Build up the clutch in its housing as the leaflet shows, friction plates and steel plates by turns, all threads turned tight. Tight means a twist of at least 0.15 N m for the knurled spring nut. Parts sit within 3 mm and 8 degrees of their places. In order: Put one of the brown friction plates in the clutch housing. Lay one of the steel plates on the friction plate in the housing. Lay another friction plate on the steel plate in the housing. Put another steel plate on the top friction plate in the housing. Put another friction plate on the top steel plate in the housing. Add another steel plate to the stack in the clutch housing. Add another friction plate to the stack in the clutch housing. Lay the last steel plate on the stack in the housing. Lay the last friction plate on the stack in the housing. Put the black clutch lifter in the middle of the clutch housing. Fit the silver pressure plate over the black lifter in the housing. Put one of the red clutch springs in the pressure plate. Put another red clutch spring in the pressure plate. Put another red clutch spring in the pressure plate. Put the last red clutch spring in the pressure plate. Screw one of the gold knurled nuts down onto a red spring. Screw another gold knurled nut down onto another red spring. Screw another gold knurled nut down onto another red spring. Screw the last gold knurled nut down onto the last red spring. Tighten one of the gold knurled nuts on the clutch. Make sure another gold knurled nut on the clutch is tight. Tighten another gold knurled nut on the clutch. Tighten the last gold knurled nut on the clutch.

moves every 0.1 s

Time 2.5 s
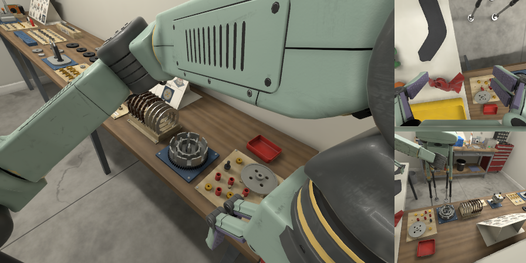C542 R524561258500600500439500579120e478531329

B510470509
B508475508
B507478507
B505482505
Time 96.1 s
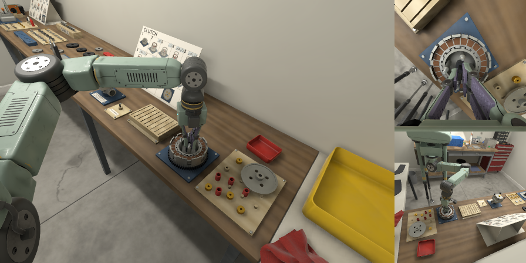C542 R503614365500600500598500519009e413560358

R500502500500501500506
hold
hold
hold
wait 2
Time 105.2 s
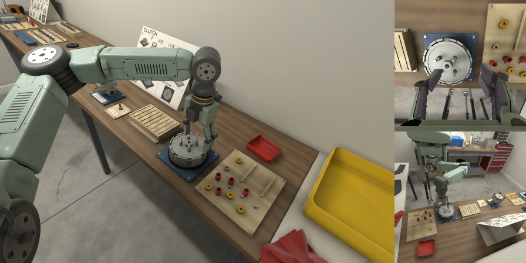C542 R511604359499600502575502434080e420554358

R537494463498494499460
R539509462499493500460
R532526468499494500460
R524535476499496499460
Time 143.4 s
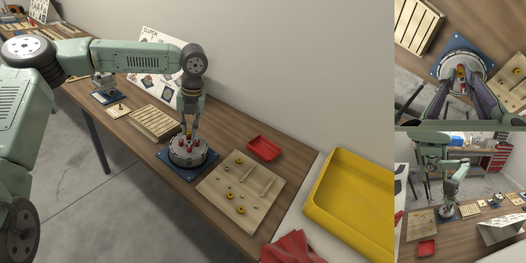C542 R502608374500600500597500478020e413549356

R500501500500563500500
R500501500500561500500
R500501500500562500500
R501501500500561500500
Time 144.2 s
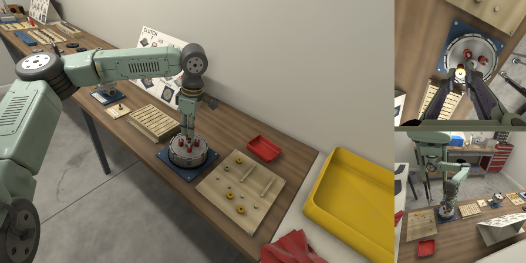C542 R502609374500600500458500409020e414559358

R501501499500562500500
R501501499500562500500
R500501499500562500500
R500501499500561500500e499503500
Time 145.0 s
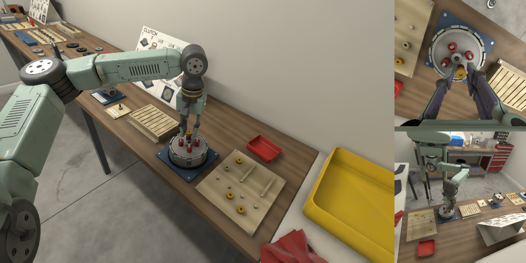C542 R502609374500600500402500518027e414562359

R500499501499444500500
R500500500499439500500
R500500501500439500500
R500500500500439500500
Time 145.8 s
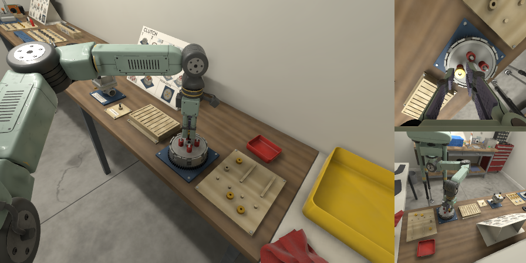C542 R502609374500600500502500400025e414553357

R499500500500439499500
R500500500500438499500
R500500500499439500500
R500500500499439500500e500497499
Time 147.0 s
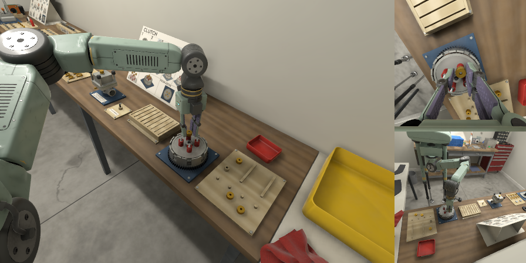C542 R502609374500600500590500544025e414545354

R500500500500525500491
R500499500500550501500
R500500501500561501500
R500500500500562500500
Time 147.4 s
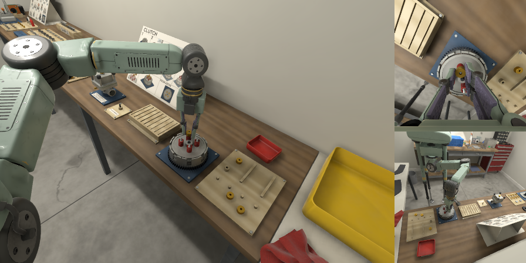C542 R502609374499600500597501477020e414549356

R500500500500560499500
R501500500500561500500
R501500500500563500500
R501500500500563500500
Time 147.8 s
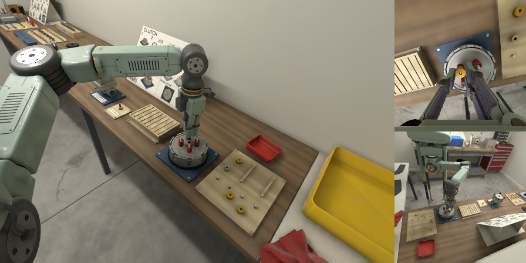C542 R502609374499600500543500410020e414555357

R501500500500561499500
R501500499500560499500
R501500499500561500500
R501500499500562500500
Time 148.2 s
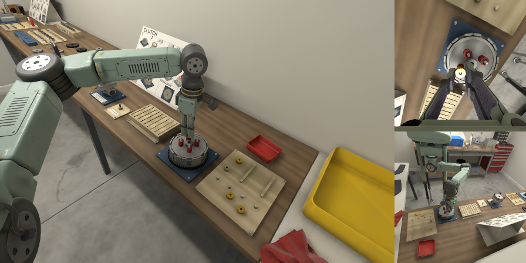C542 R502609374500600500458500409020e414559358

R501500499500561500500
R501500499500562500500e503514503
R501500498500561500500e501505501
R500500498500562500500e500494499
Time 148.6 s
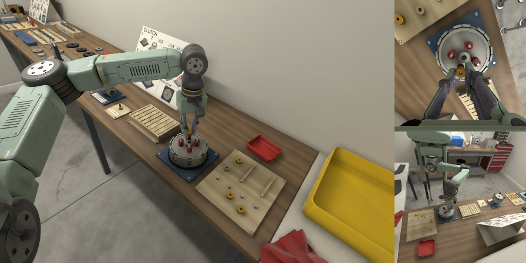C542 R502609374500600501401500488020e414562359

R500500498500562500500
R500500499500553501510
R500500499499511501505
R500500500499467500500
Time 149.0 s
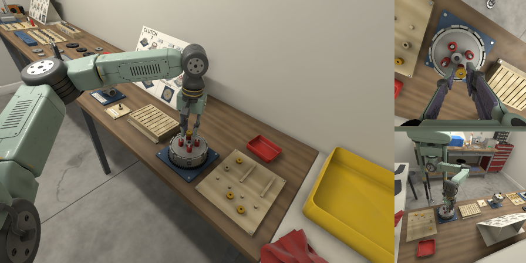C542 R503609374500600500400500508025e415562359

R500500500500444500500
R499500500500439500500
R500500500500439500500
R499500501500439500500
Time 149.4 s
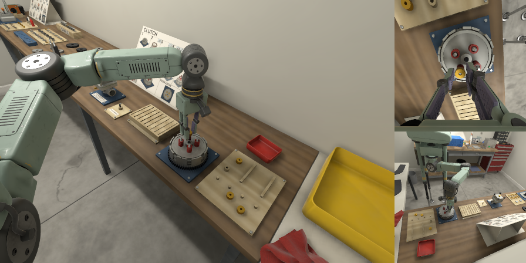C542 R502609374499600500423500436025e414558358

R500500500500438499500
R500500500500438499500
R500500500500439500500
R499500500500439500500
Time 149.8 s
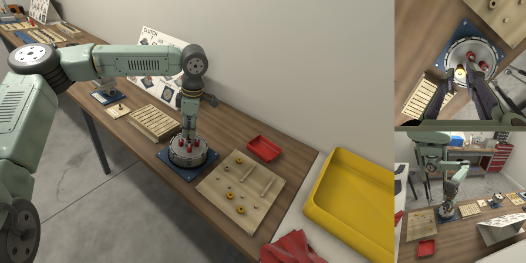C542 R502609374500600500501500400025e414553357

R500499500500439500500
R499500500500438500500
R500500500500438500500
R500500499500438500500e499488496
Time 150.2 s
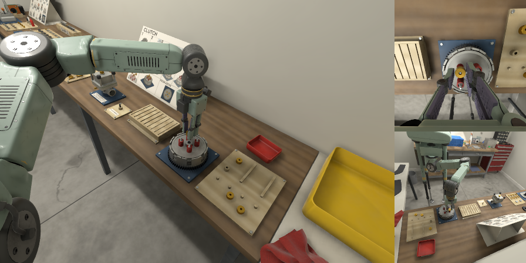C542 R502609374499600500580501440025e414547355

R500499500500440499500e499500500
R500500500500440500500
R500501500500438500500e500503501
R500500499500447500491e499506502
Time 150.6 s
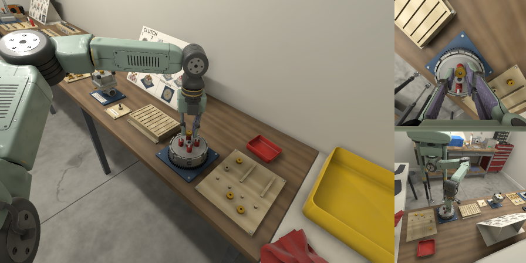C542 R502609374500600500597500523025e414546355

R500500500500488500500
R500500501500534500500
R500500500500557500500
R500500500500561500500
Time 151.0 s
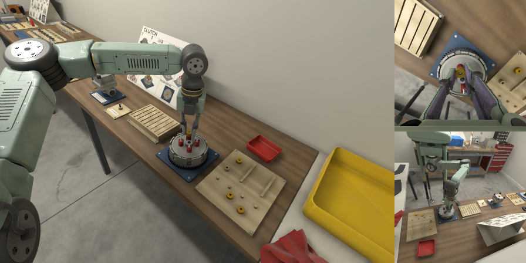C542 R502609374500600500594500467020e414552357

R500500500500561500500
R500500500500562500500
R500500500500561500500
R500500499500560500500
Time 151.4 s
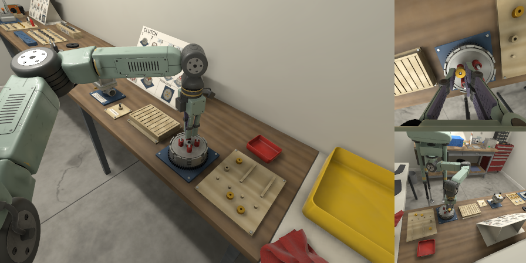C542 R502609374500600500543500410020e414556358

R501500499500561500500
R501500499500561500500
R501500499500562500500
R500500499500562501500
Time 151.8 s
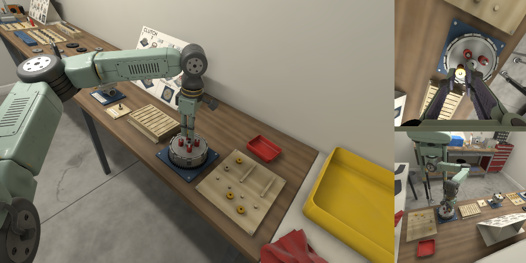C542 R502609374500600500457500410020e414560358

R500500499500561501500
R500500499500561500500
R501500499499562500500e501499500
R500500499500562500500
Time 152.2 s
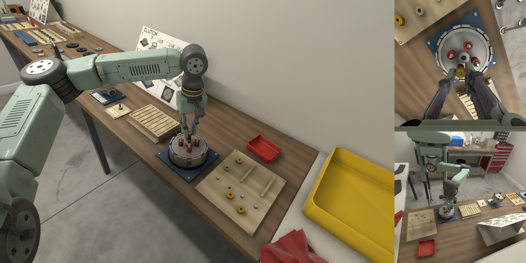C542 R502609374500600500403500477020e414562359

R500500499500561500500
R500500499500554500510
R500500499500512500505
R500500499500467500500
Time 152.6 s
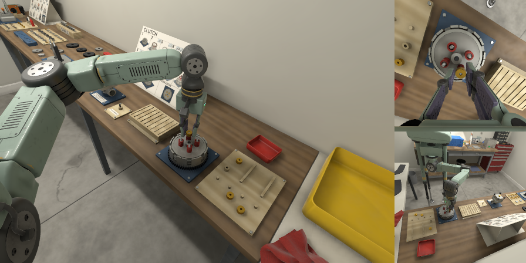C542 R502609374500600500402500519025e414563359

R500500500499443500500
R500500501499439500500
R500500501500437500500
R500500500500439500500
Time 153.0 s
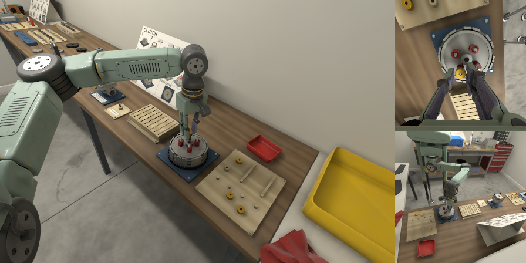C542 R502609374500600500424500435025e414560358

R499500500500439500500
R499500500500440500500
R500500500500439500500
R500500500500438500500
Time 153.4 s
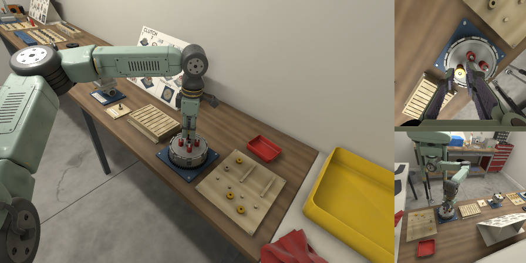C542 R502609374500600500502500400025e414555357

R500500500500438500500
R500499500500438500500
R500500500500438499500
R500500500500439499500
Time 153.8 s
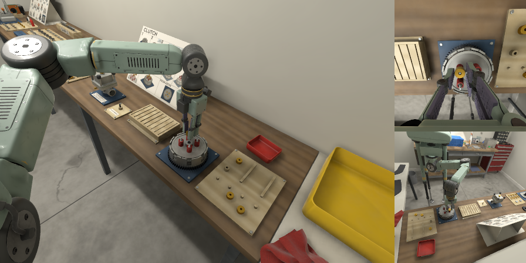C542 R502609374500600500579500439025e414549356

R499500499500440500500e500494498
R499499500500438500500e500498499
R500500500500438500500
R500500500500443500500e499500500
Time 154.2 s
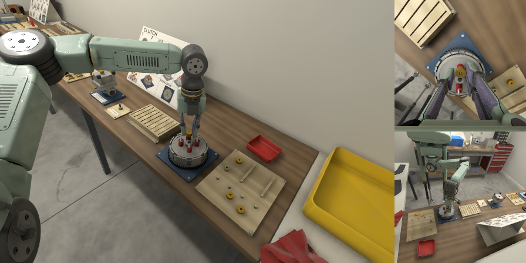C542 R502609374500600500595500533025e414546355

R500500499500464500500e500508503
R500501500499486500500
hold
hold
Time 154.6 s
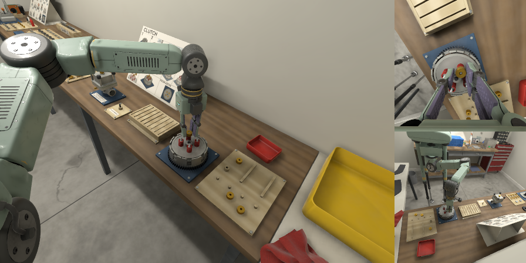C542 R502609374500600500590500544025e414548355

R500500500501526500491
R500499500501551500500
R500499500500561500500
R500500500500560500500
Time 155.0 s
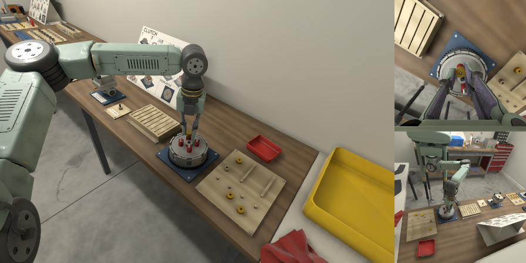C542 R502609374500600500597500478020e413551356

R501500500500561500500
R501500500500562500500
R501500500500561500500
R501500500500561500500
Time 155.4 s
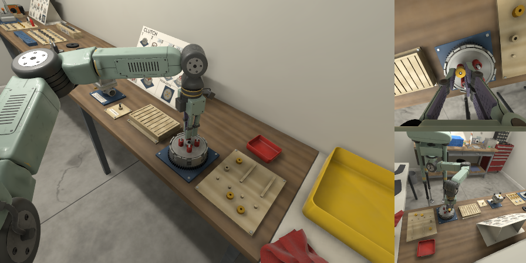C542 R502609374500600500543500410020e414556358

R501500500500561500500
R501500499500561500500
R501500499500561500500
R501500499500561500500
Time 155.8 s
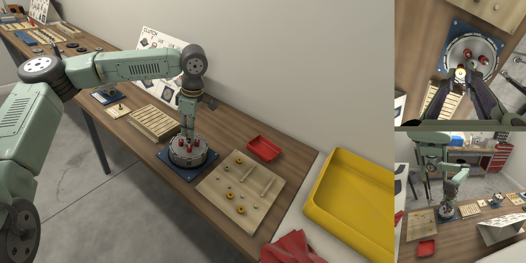C542 R502609374500600501457500410020e414560359

R501500499500561500500
R501500498500562500500
R501500498500562500500e501498500
R501500498500562500500
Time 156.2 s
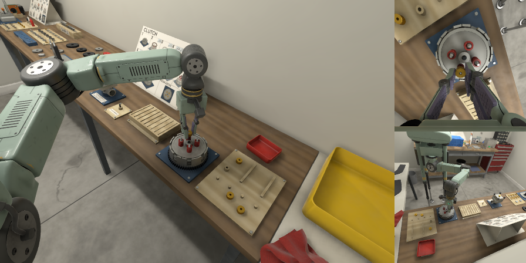C542 R502609374500600501403500476020e414562359

R500500498500562500500
R500500498500554500510
R500500498499512500505
R500500499499468500500
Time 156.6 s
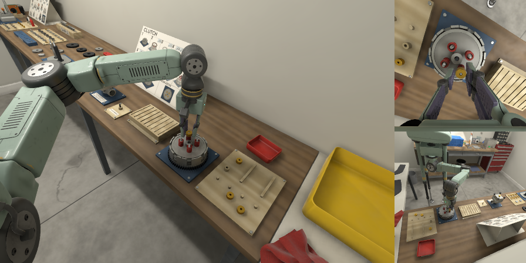C542 R503609374500600500402500519025e414564359

R500500501500443500500
R500500501500439500500
R500500500499439500500
R500500500499438499500
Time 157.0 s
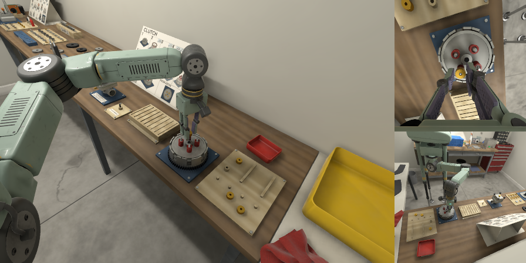C542 R503609374500600500431500428025e414559358

R499500500500438500500
R499500500500439500500
R500500500500439500500
R500500500500438499500
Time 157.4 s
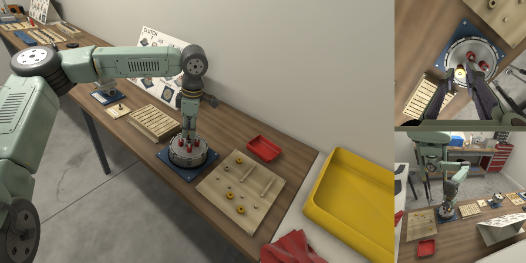C542 R502609374500600501502501400025e414555357

R500500500500438499500
R500499500500440499500
R499500500499440500500
R499500499499438500500
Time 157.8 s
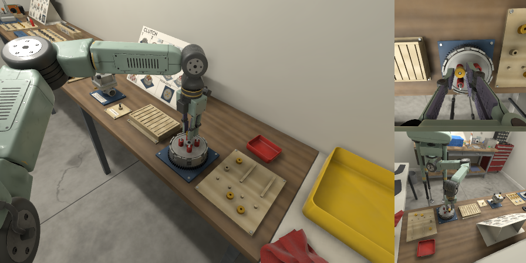C542 R502609374500600500579500438025e413550356

R500500500500439500500
R500499500500438500500e500497499
R500500500500439499500
R500501500500447499484e499501500
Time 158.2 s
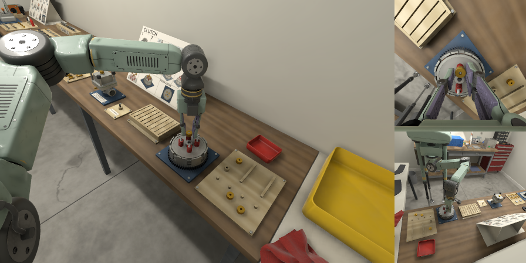C542 R502609374500600501598500522025e413546355

R500500500500489500500
R500500500500533500500
R500500500500557500500
R500500500500561500500
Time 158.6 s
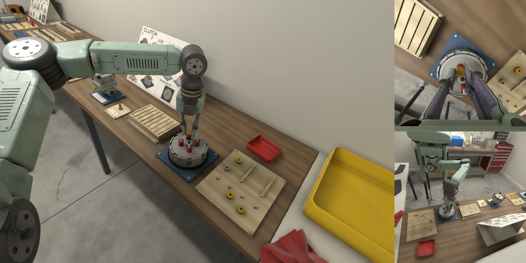C542 R502609374500600500597500476020e413550356

R501500500500561500500
R501500500500560500500
R501500500501562500500
R501500500501562500500
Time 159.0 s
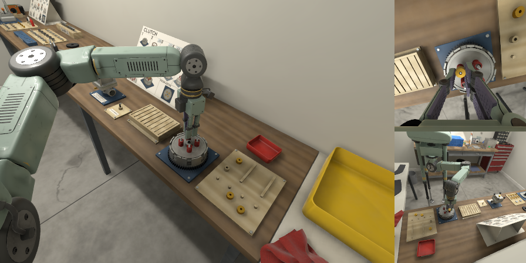C542 R502609374500600500544500410019e413555357

R501500499501562500500e504515504
R502500499500562501500
R502500499500561501500
R501500499500562500500
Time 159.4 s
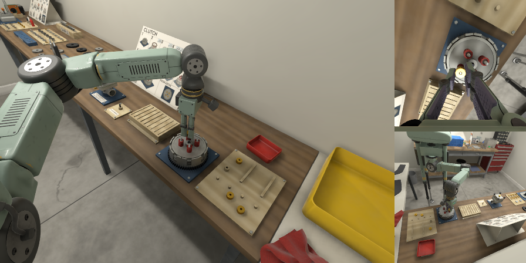C542 R502609374500600500447500415019e414561359

R501500498500563500500
R501500498500561500500
R501500498500562500500
R501500498500562500500e498496499
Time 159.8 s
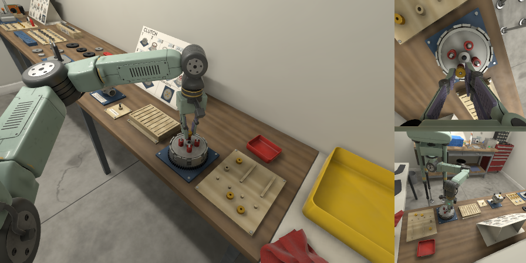C542 R502609374500600501403500477019e415564359

R501500498500562500500
R500500498500554500510
R500500498499513500505
R500500498499467500500
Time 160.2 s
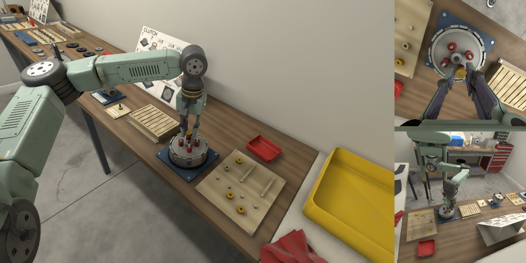C542 R503609374500600500402500520024e414563359

R500500500500443500500
R500500501500438500500
R500500500500438500500
R500500500499438499500
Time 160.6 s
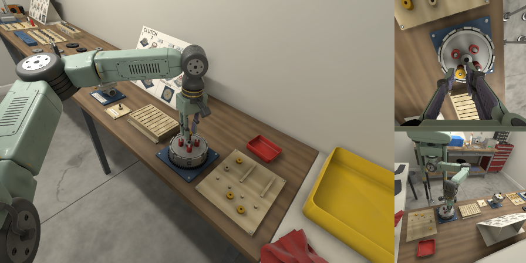C542 R503609374500600501424500436024e414559358

R500500500500439499500
R499500500500440500500
R500500500500439500500
R499500500499439499500
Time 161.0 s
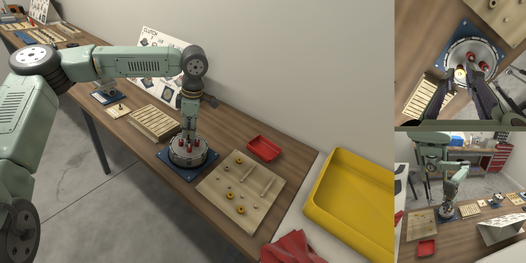C542 R502609374500600501502501400024e414554357

R499499500499438499500
R499500500500439500500
R500500500500440500500
R500500500500439500500
